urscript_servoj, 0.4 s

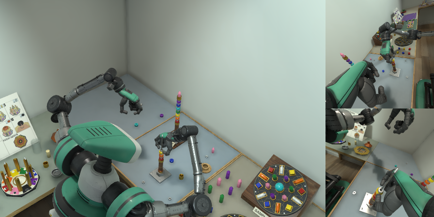R joints 89 26 -47 98 103 -94 -8, 455 5 939, -31 3 -95, 8 100 0, 14, tips 18 26 106, 17 68 108, 6 44 73, -10 40 65, -22 39 59. L joints 131 74 -71 111 128 -86 10, 423 198 1067, -23 -21 -95, -70 72 0, 16, tips 17 -25 106, 17 -69 107, 6 -43 74, -10 -40 66, -21 -39 60. Torso joints 108. Base. Camera -414 -885 2257, 54 55 -64, 74 -68 4
servoj([1.5610, 0.4509, -0.8159, 1.7158, 1.8049, -1.6476, -0.1376]) # right
rq_move(217) # right
set_thumb([0.018, 0.026, 0.106]) # right
set_index([0.017, 0.068, 0.108]) # right
set_middle([0.006, 0.044, 0.073]) # right
set_ring([-0.010, 0.040, 0.065]) # right
set_little([-0.022, 0.039, 0.059]) # right
servoj([2.2823, 1.2879, -1.2467, 1.9334, 2.2307, -1.5033, 0.1690]) # left
rq_move(213) # left
set_thumb([0.017, -0.025, 0.106]) # left
set_index([0.017, -0.069, 0.107]) # left
set_middle([0.006, -0.043, 0.074]) # left
set_ring([-0.010, -0.040, 0.066]) # left
set_little([-0.021, -0.039, 0.060]) # left
set_torso([0.108])
set_base([0.000, 0.000, 0.0000])

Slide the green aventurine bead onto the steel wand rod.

servoj([1.5764, 0.4458, -0.8138, 1.6468, 1.7883, -1.6521, -0.1607]) # right
rq_move(201) # right
set_thumb([0.017, 0.022, 0.106]) # right
set_index([0.016, 0.072, 0.108]) # right
set_middle([0.006, 0.044, 0.074]) # right
set_ring([-0.010, 0.040, 0.066]) # right
set_little([-0.021, 0.039, 0.060]) # right
set_ring([-0.010, -0.040, 0.065]) # left
